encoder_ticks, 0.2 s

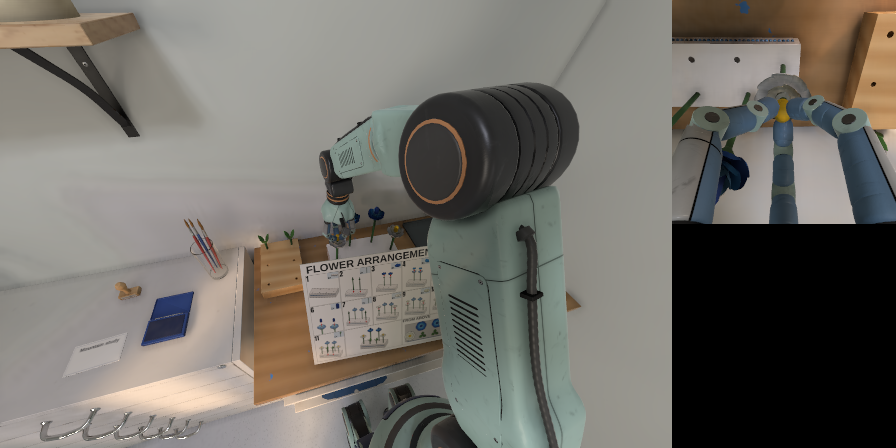R joints -6 21 97 -1 52 -50, 488 54 978, 1 1 -100, 55 83 1, 8, tips 0 -13 146, 10 5 146, -11 5 146. Torso joints 259. Base. Camera 50 187 1509, 66 -20 -72, -28 -96 0
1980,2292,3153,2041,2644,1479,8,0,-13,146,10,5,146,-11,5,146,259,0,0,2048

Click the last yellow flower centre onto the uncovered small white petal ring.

1980,2295,3157,2041,2637,1479,0,0,-1,139,-7,-5,134,5,-4,137,259,0,0,2048
